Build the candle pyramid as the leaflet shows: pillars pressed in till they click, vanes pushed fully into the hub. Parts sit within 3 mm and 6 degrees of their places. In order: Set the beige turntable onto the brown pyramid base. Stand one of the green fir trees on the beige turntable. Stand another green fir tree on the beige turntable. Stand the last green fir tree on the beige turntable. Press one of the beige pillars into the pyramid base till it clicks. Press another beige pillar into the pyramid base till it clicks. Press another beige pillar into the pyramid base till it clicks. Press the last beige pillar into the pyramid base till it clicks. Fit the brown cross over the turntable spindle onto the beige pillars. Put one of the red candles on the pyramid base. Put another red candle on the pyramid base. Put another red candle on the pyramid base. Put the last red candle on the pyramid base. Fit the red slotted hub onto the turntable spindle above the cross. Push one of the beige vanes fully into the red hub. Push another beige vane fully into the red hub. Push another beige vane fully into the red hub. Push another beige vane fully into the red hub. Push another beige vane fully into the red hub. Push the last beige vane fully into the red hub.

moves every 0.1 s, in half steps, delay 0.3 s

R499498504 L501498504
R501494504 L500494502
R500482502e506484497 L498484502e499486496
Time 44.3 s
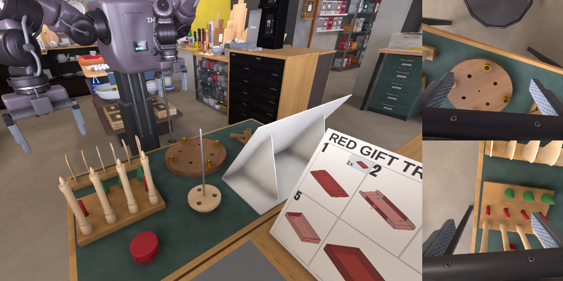C530 R405559362500600500570500572110e352458407 L463559459500600500570500572110e503445507

R498466502e506468497 L499468504e499470496
R499452504e504458499 L499456504e500460500
R499448504e504458499 L501450504e499458504
R501452504e504460497 L501454504e498460500
R501460504e505462495 L501460504e499462496
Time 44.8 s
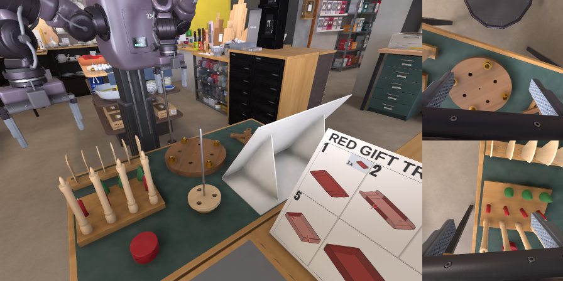C530 R405553362500600500570500572110e351452407 L463552458500600500570500572110e503439507

R498462502e506460497 L500460502e499462496
R498458502e506460497 L500460502e499462496
R501458504e504460497 L500460502e499462496
R501460504e506462497 L499460504e499462496
R499462504e505464495 L499464504e499464494
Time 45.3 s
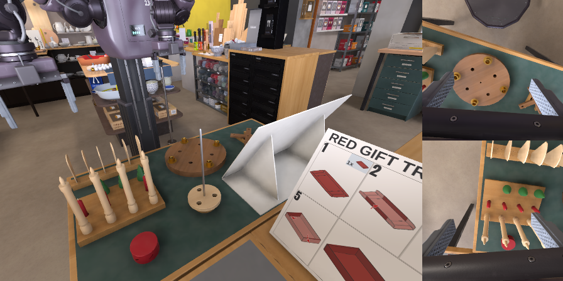C530 R405541362500600500570500571110e351441407 L463540458500600500570500572110e503427508

R499472504e505466493 L501474504e500468488
hold
R500498502
hold
hold
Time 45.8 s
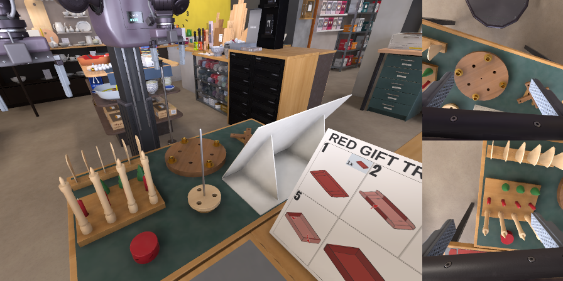C530 R405533362500600500570500572110e352432407 L463532459500600500570500572110e503418507

hold
B501500499
R499496504 B505501489
B514504472
B522506456
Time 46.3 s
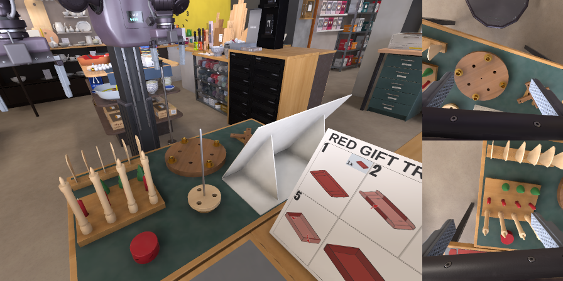C530 R405533362500600500570500571110e352432407 L463532458500600500570500571110e503419507

B527506447
L504500499 B527506447
B524505454
B516504468
B506502486
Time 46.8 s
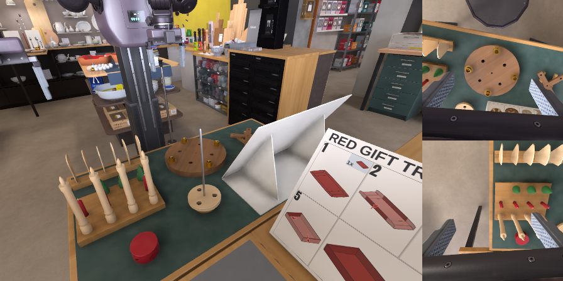C530 R392533359500600500579500561110e347432410 L464533446500600500579500561110e509419491

hold
hold
hold
hold
hold
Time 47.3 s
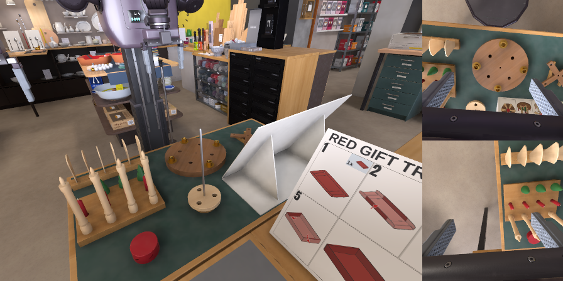C530 R384533359500600500584500554110e342432414 L462532440500600500584500554110e512418478

hold
hold
hold
hold
hold
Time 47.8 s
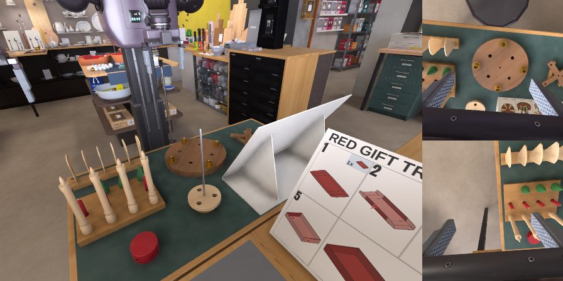C530 R385533357500600500584500554110e343432413 L463533439500600501584500555110e512419478

hold
R498498500500498500500
R492498501498494498500
R488498504497492496500
R486496504497490496500
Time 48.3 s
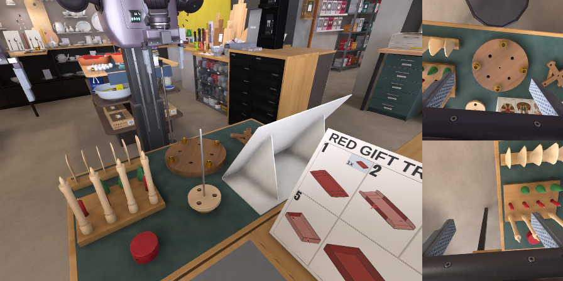C530 R384533358500600500584500555110e343432413 L463532439500600500584500555110e512419478

R486496502495488497500e485512506
R484500502495486497500e479518507
R483502505495482497500e477518510
R484504504495478495500e476520512
R489506506495476493500e476524512
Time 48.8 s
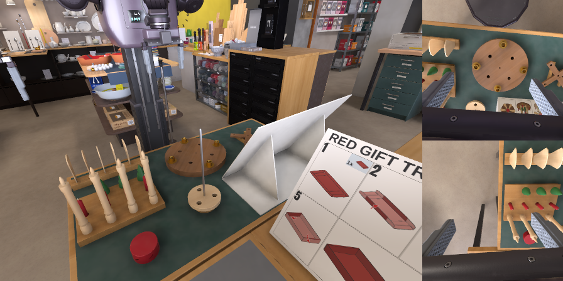C530 R381533358504600497577499564110e337435417 L462532439500600500584500554110e512419478

R491508507495472493500e474528512
R496512511493470493500e474534512
R502514512493466493500e473540510
R510516513493462491500e477544506
R520520511491458491500e478548503
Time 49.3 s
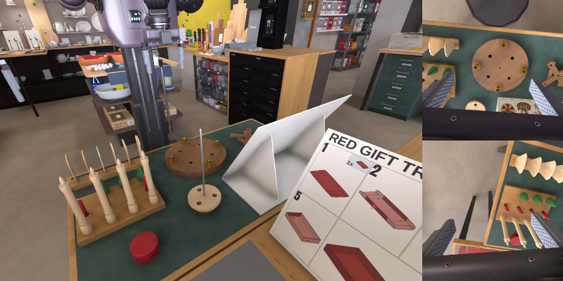C530 R378536359511599494559498581110e329442421 L462532439500600500584500554110e512419478

R528522512489454492500e484552499
R536520513487452492500e487556496
R547516513487448492500e491556491
R557516515485444492500e498556486
R565514514483442493500e503554481
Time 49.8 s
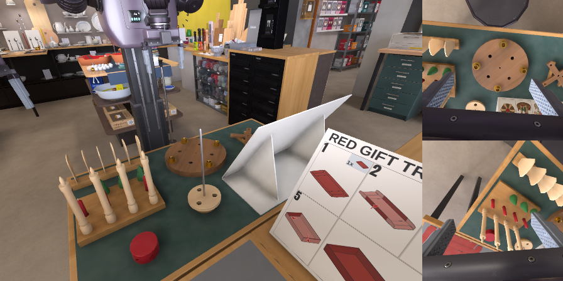C530 R384542361523597492520504598110e323454423 L462532439500600500584500554110e512419478

R571508513481438493500e508552476
R575502513477436495500e514544472
R579498514475436496500
R581492514473434498500
R577488514472434500500e529530465 Le497502496
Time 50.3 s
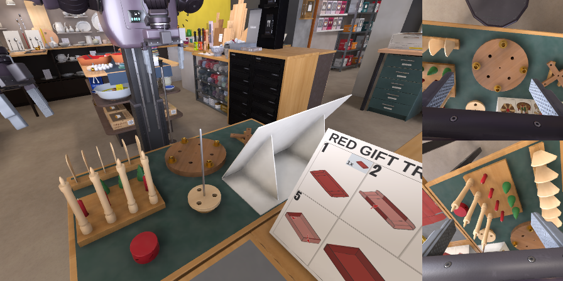C530 R402545363533594492464521591110e324468418 L463532439500600500584500554110e512419478

R575486515470434501500e529518465
R581478514464426502500e534510460
R573476515466432505500e538504460
R565474512467438507500e537498464
R556474511467440507500e534492468
